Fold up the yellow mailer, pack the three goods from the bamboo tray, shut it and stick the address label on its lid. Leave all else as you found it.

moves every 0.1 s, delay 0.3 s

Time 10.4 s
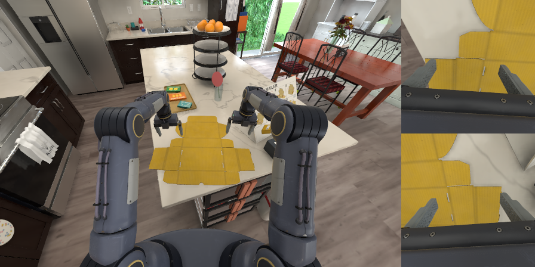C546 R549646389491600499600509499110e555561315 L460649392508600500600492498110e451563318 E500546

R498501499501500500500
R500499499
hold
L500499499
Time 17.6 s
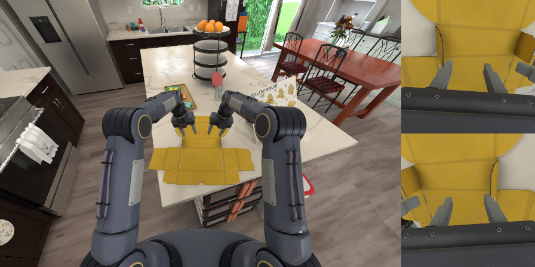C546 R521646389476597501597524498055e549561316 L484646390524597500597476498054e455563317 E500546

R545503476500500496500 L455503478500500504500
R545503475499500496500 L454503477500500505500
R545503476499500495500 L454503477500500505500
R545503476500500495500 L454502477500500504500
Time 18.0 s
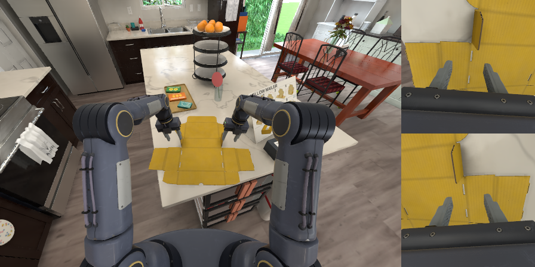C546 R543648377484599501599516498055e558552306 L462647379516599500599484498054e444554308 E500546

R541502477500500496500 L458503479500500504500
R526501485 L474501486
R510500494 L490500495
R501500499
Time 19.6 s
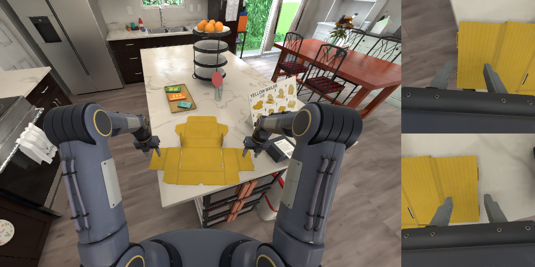C546 R566668365492600500600508499055e566556308 L438667367508600499600492499054e436556310 E500546

R492501500 L507499500
R489501499 L508499500
R489501499 L507500499
R491501499 L506500499
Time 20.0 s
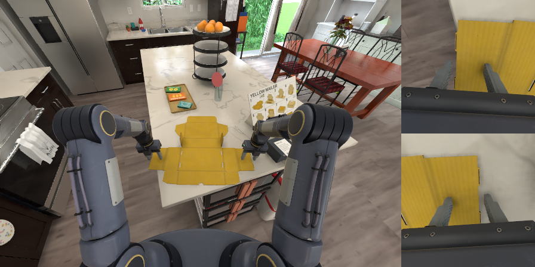C546 R566670365493600500600507499056e565556310 L439671367508600500600492499054e437557311 E500546

hold
R492500499 L506499499
R491496499500499501500 L506495499500500500500
R491491499500499499507 L507490499500500502500
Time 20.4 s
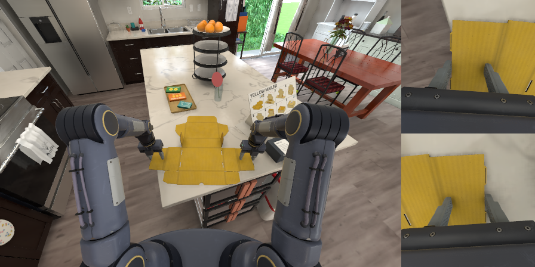C546 R564670366494600500600506498058e564556310 L440671367508600500600492499057e438557311 E500546

R490487499500500496500 L509487498500501505507
R489487499500500494500 L511487498500501506500
R488486499500500492500 L513487499500500508500
R489487499500499493500 L511487499500500507500
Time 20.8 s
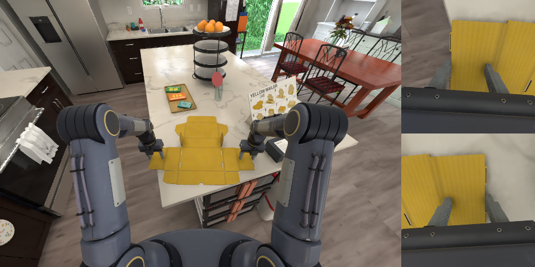C546 R563669365496600500600504499058e562555309 L440669367504600500600496500058e440556310 E500546

R502490499500499502500 L498489499500501499500
R516497499500500511500 L484495499500500489500
R519512499500501515500 L481512500500500485500
R510526499500500514500 L490525500500500486500
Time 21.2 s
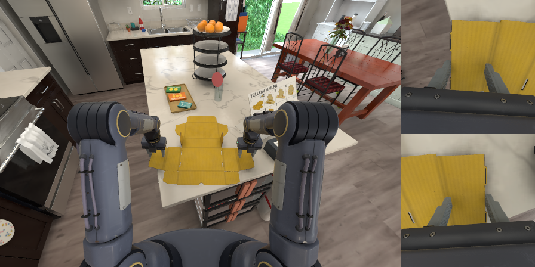C546 R562663366510600500600490499058e553552307 L442663367490600500600510499057e449553308 E500546

R494521500 L506522499500500491500
R483507499 L516507498500500498500e508503505
R481493499501500494500 L516493498500500507500
R490488498500500487500 L511487498500500513500
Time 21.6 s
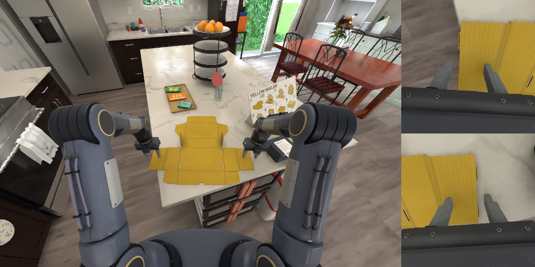C546 R567670365490600499600510499055e567557309 L437669367510600499600490499054e435557310 E500546

R487484499500499484500 L513484499501500516500
R487486499500500483500 L513486499501500517500
R491487499500500482500e455499497 L509487499500500518500
R491489500500500483500e457502497 L509489499500500517500
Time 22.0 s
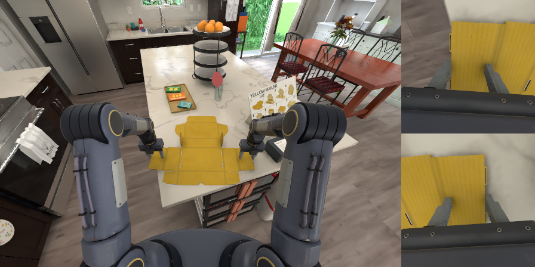C546 R561667365503600500600497499055e555554308 L443667367498600500600502499054e448554309 E500546

R490490500500500485500e461505498 L510490500500500516500
R490492499500500486500 L510492500501500514500
R492494499500500489500 L508494499500500510500
R494496499500500493500 L505496498500500507500
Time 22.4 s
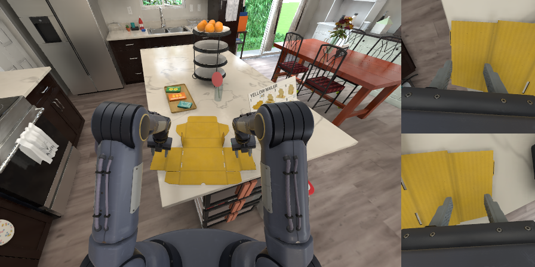C546 R557662366527596499596473499055e537554307 L447662367473596500596527499054e465554307 E500546

L503498499
R499499499
hold
hold
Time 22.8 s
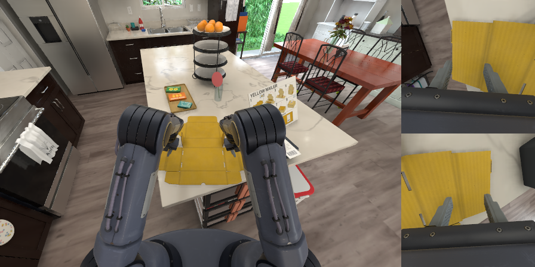C546 R554660366540591499591460499055e529555306 L450660367460591501591540499054e473556306 E500546

R506484499500500505500 L493485499500500495500
R511471496500500510500 L489471496500500490500
R502475481501500514500 L499475482500500485500
R487489467501500517500 L513489467500500483500
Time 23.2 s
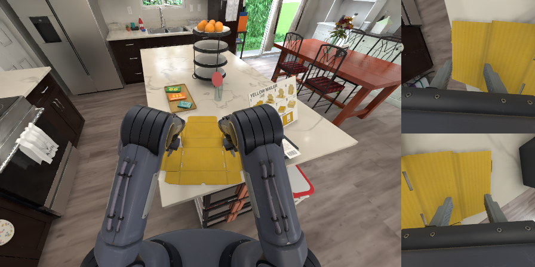C546 R554659366540592499592460499055e529555306 L450659367460592500592540499054e473556306 E500546

R481495461500500519500 L518495460500500482500
R481496460500500518500 L519495459500500482500
R480495459500500518500 L519495459499500481500
R480495461500500518500 L518495461499500482500
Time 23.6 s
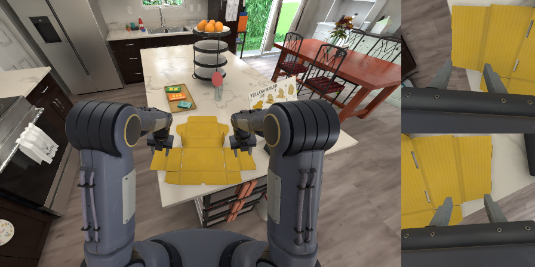C546 R553651357519598500598481499055e543545297 L451651358481598501598519499054e459546298 E500546

R488496476500500512500 L511496476500500489500
R496498491 L505498491500500496500
L501500499
hold
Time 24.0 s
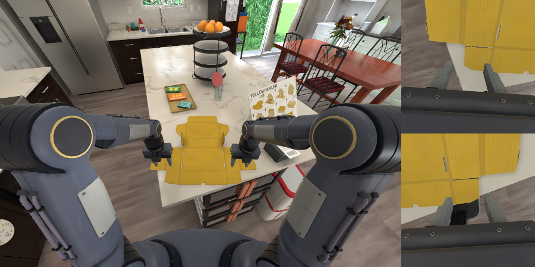C546 R545649341493600501600507499055e557538284 L458649342507600500600493499054e445539286 E500546

R501503499 L500503498
R502519499 L502519498
R504537500 L504537499
R505542501499499500500 L504542499500499500500
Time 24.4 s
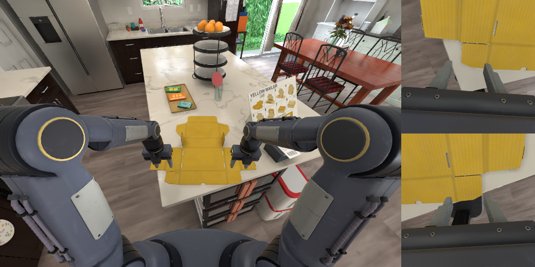C546 R544649341492600501600508499055e559538283 L459649342508600500600492499054e443538284 E500546

R504538500 L504538498
R503526499 L502525498
R502517499501500500500 L502516498
R500507499 L502507498
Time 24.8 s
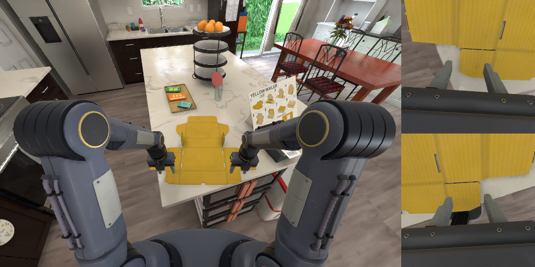C546 R546664341492600499600508500055e557542292 L460664341508600500600492500054e447542293 E500546

R497502499 L504503499
R494501499 L506500499
R491501499 L509500499
R490501499 L509500500
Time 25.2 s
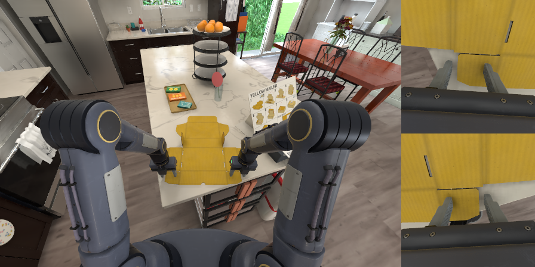C546 R546670341492600500600508500056e556546298 L461670341508600500600492500055e449546299 E500546

R490501499 L506500500
L504500500
L504499499
R494498499 L504497499
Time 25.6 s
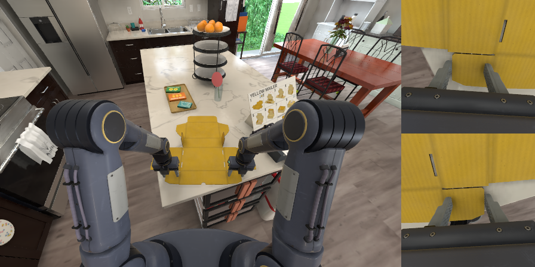C546 R544670341493600500600507500057e554546299 L464670341507600500600493500056e451546299 E500546

R492496499 L502495499
R486495499 L496494499
R481495498 L491496499
R484495499 L494496499500500498500
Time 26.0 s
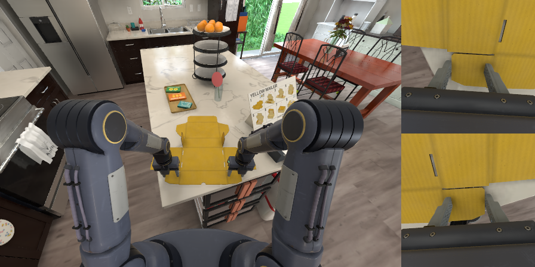C546 R544670341494600500600506500058e553546298 L463669341507600500600493500057e451545298 E500546

R489495499 L500495499
R493491499 L505491499
R492487499500500502507 L507488499
R491485499 L509486499
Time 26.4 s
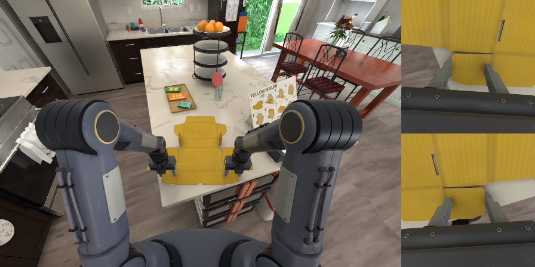C546 R540668341494600500600506500058e551545297 L460668341507600500600493500057e449545297 E500546

R492487499 L508486499
R504492499500499505500 L496491499500500495500
R516498499500499508500 L483499499500500492500e476501499
R518512500500500508500 L482513499500500492500e478507510
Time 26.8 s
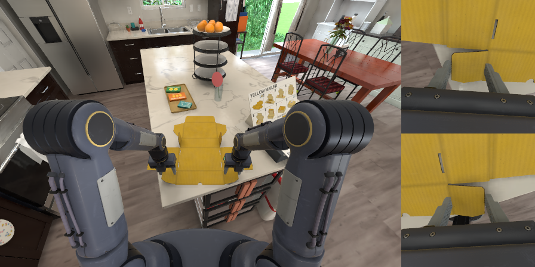C546 R539663341494600500600506500057e552543293 L461663341507600500600493500057e448542293 E500546

R508523499500501506500 L492523499500500494500e486512518
R494519499 L506519499e498510516
R482506499 L517506499e507503507
R481492499501499502500 L518491499501500498500e507497496
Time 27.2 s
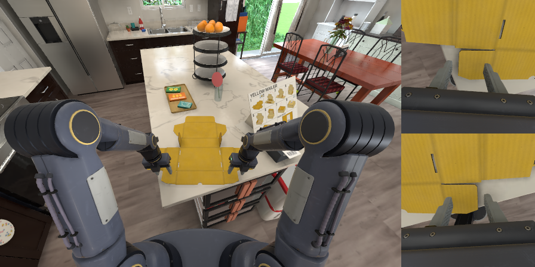C546 R544666341484599500599516500055e559544295 L456666341516599500599484500054e441544294 E500546

R488485499 L511484499501500497500e501494490
R485479499500500505500 L514479499500500495500e495493487
R481478498500500508500 L518478499500500492500
R477480498500499512500 L522480499500500489500
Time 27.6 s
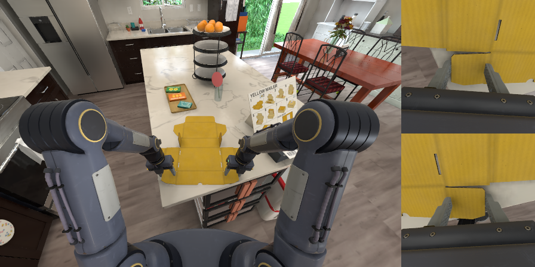C546 R539666341483598500598517500059e559545296 L460666341518598500598482501058e442544296 E500546

R475482499500499513500 L524483499500501488500
R479484500500500511500 L521484500501500489500
R479486499500500509500 L520486499501500491500
R479490499500500508500 L520490498500500492500
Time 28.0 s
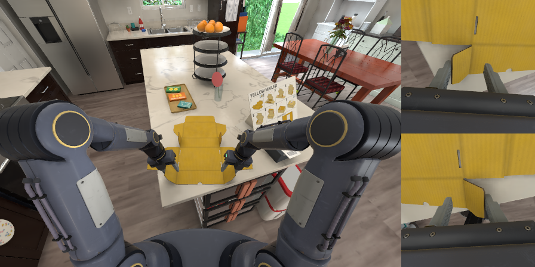C546 R533659341472596500596528500055e562543292 L467658341528596500596472501055e439542292 E500546

R479494499501500508500 L521495499500500492500
R479499499500500508500 L521499500500500493500
R478503499500500508500 L522502499500500493500
R479506499500500509500 L521506499500500491500
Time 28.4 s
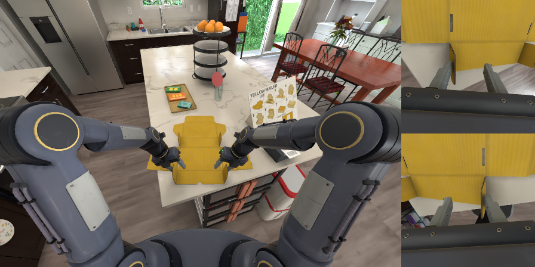C546 R523654341459591500591541500055e565543291 L477653341541591500591459500055e435542290 E500546

R482509499500500509500 L518510499500500491500
R485513499500500507500 L515513499500500492500
R487516499500500505500 L513515499500500494500
R490517498500500504500e501512518 L510517499500500496500
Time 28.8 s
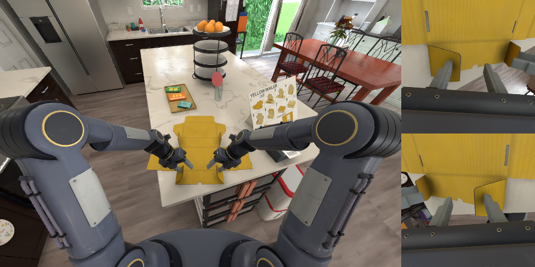C546 R515656341449586500586551500055e566545294 L485655341550586500586450500054e435544294 E500546

R493516498500500503500e501512516 L507517498500500497500
R497511498e501508510 L503511498
R499504499
L501503498500500500500
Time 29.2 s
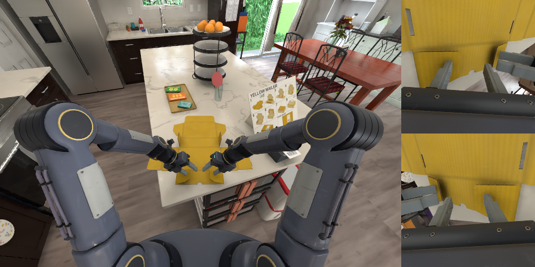C546 R510663341443582500582557500055e568551303 L490663341557582500582443500054e432551303 E500546

R499503499500500501500
hold
hold
R501485499500500491500e485485485 L499485498499500509500
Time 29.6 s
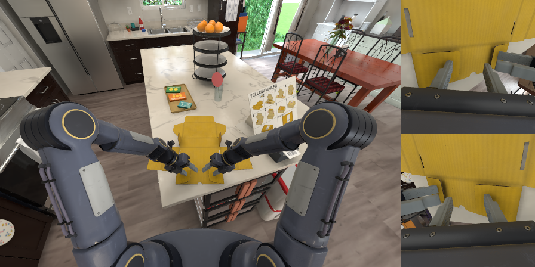C546 R510664341443582500582557500054e568551303 L490663342557582500582443500054e432551303 E500546

R505467499500500481500e468470466 L495467499499500519500
R512455500501500476500e465468458 L488455500501500524500
R521458504500500476500e473478465 L479458504501500524500
R532473513500501482500 L468473513500500518500
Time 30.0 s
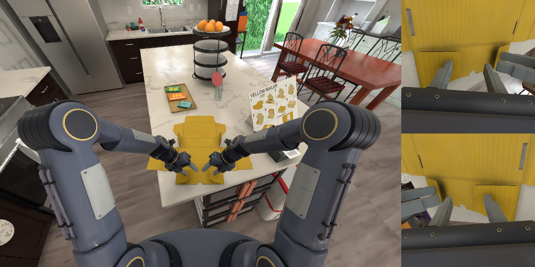C546 R510660341450587499587550500055e566549300 L490660341550587499587450500055e435549300 E500546

R541490520500501489500 L458490520499499511500
R545501523500500494500 L454500522499499506500
R545502522500500495500 L455502521500500505500
R546502521500500495500 L454502521501500505500
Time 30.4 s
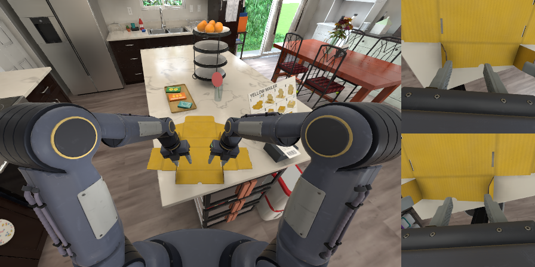C546 R521646345477597500597523500055e555540288 L479646345523597500597477500054e447539287 E500546

R546502521501500495500 L454503521501500505500
R544503521501500496500 L455503521500500504500
R545503522500500496500 L454503522500500504500
R546503522500500495500 L454503522500500505500
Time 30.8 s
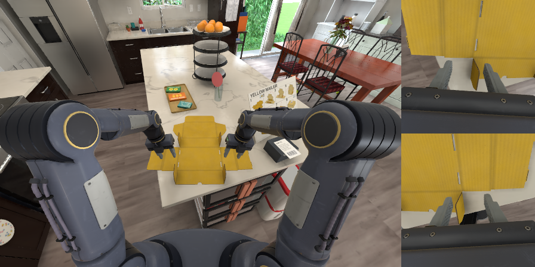C546 R540647354484599499599516500055e559542291 L460647355516599500599484500054e443542291 E500546

R542503520500500495500 L458503519500500505500
R527501513 L473501512
R510500504
L499499499
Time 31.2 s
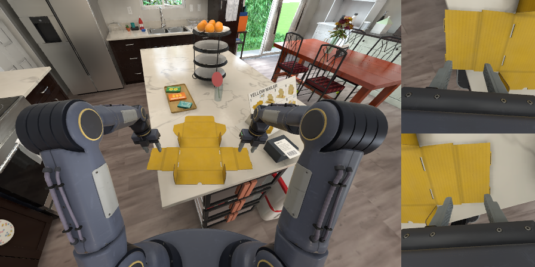C546 R562649365491600499600509500055e563548299 L438649365509600499600491500054e439547300 E500546

hold
R500500499
hold
L501499500
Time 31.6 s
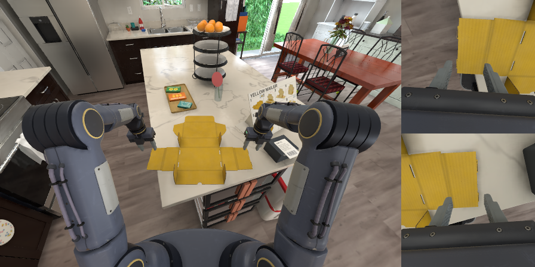C546 R564649366492600499600508500055e564548300 L435649366508600500600492500054e438548301 E500546

R500500499
L501500499
hold
hold
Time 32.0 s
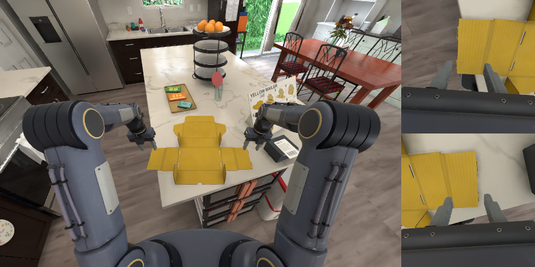C546 R564649366492600500600508500055e564548300 L435649366508600500600492500054e438548301 E500546

L500499499
R499508500 L500509499500500501500
R499527500 L499529500500500503500e509510516
R499541501 L499544500500500504500
R499542501 L500546500500500505500
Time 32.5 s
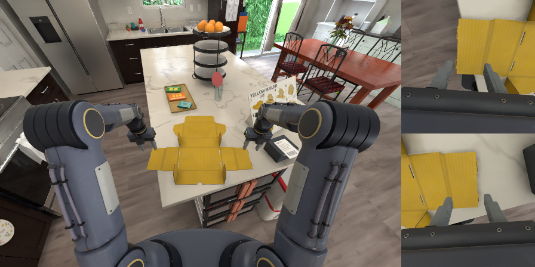C546 R564650366492600500600508500055e564548300 L436649366508600500600492500054e438548301 E500546

R499534500 L499538499501500504500
R500523499 L499526498501500503500
R499512499 L501514499
R496505500 L503509499
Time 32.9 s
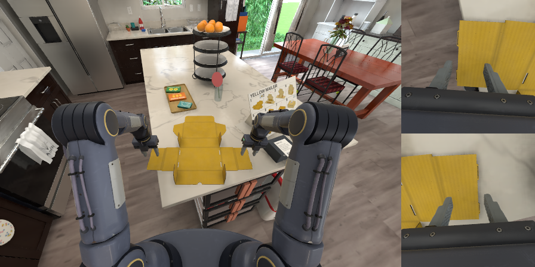C546 R564664367492600499600508500055e563554307 L435665367503600499600497500054e442554308 E500546

R494502500 L505509499
R491502500 L508509499
R490502500500499501500 L510509499
R491502500 L510509499
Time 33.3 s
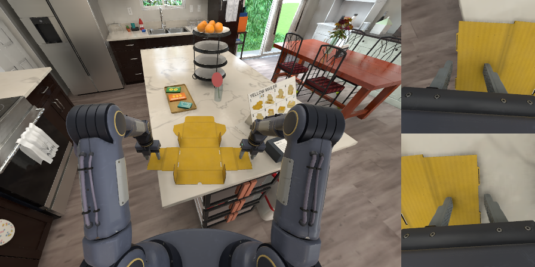C546 R564671368492600500600508500056e563558312 L435671368501600501600499500053e443557312 E500546

R493502500 L509509499
R493502500
hold
hold
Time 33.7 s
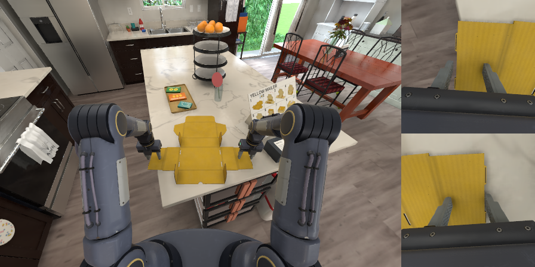C546 R562671368494600500600506500057e561558312 L437671368501600501600499500051e444557313 E500546

R497501501 L505504499499500494500
R501501501 L503500500500500489500
R501501501 L500499500500499491500
L501498499
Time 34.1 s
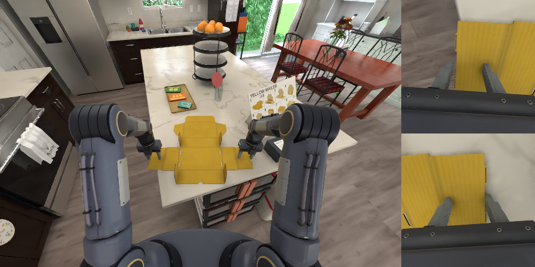C546 R562671368494600500600506500056e561557312 L437671368504600500600496500053e442557312 E500546

R499502501 L505498499
R496502501 L507499499
R494502501 L506499499
R492502501 L507499499
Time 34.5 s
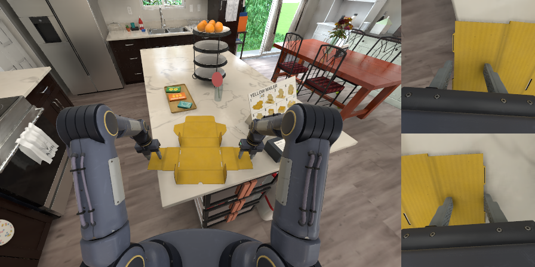C546 R562670367493600499600507500055e562557311 L438670367512599500599488501054e438557312 E500546

hold
R493501501
R492498501501499502500 L507497499500501499500
R492495501 L507494499500501501500
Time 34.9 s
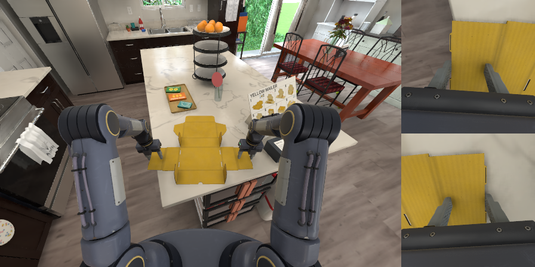C546 R562671367494600499600506500058e561557311 L439670367510599500599490501057e439557312 E500546

R492491499500499500507 L508491499500500503507
R491490498500499499500e488495497 L509490499500500504500
R491493498500500499500e490497498 L508493499
R491497499500500501500e496500500
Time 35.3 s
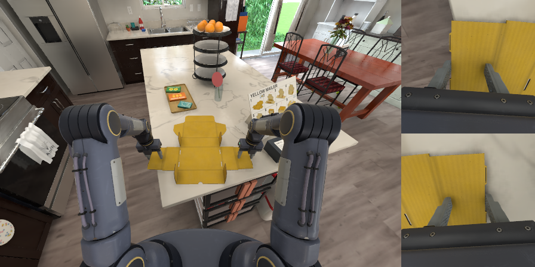C546 R562669368496600500600504500058e560556310 L439669367506600500600494501058e441556310 E500546

hold
hold
hold
hold
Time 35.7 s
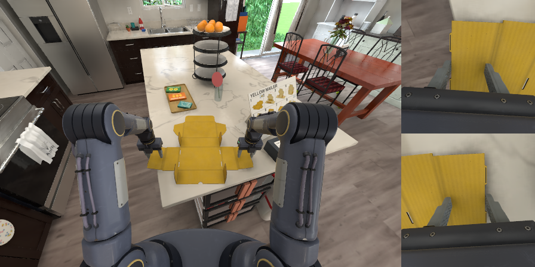C546 R561667368498600500600502500058e557555310 L439667367503600500600497501058e444555310 E500546

R490495499500500499500 L509495499500500502500
R488490499500500495500 L511490499500500507500
R486487499500499492500 L513488499500501509500
R485489499500499493500 L514490499500501507500
R487494499500500497500 L512494499500500503500
hold
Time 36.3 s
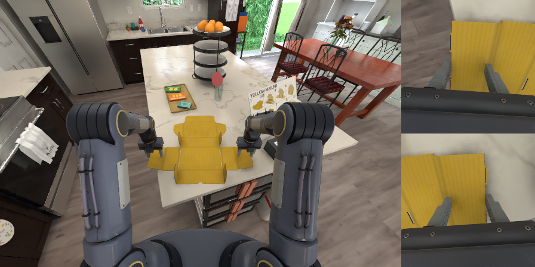C546 R561665368504600500600496500059e554554309 L440665367496600500600504501058e448554309 E500546

R492501499
hold
R491500499500499502500 L508501499500501498500
R488497499500499497500 L511498499500501503500
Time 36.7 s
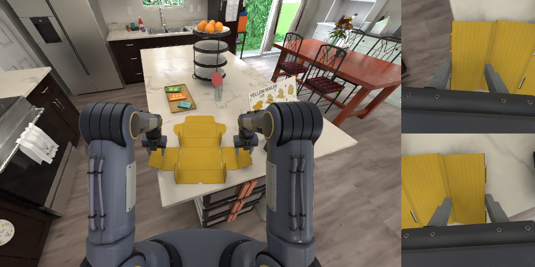C546 R559662368513599500599487500059e548553308 L442661368487599500599513501058e454553308 E500546

R484494499500500492500 L514494499500500508500
R482494499500500489500 L517493499500500512500
R481495499500499487500 L517495499500501513500
R482497499500499488500 L516497499500501512500
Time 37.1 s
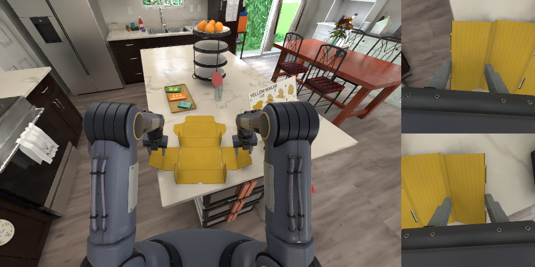C546 R557660368521598500598479500059e542553307 L443660368479598500598521501058e459553307 E500546

R484499499501500491500 L514499499500500509500
R489501499501500496500 L510501499500500505500
hold
hold
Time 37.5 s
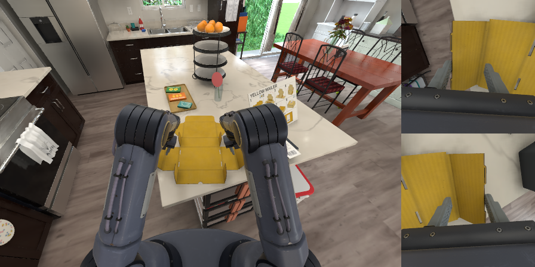C546 R553657368539592500592461500058e531555306 L448657368462592500592538501057e471554306 E500546

hold
R506493499500500507490 L493492499500500493490
R513482497500499511500 L486481500500500489500
R506474489501499511485 L494473507499500489485
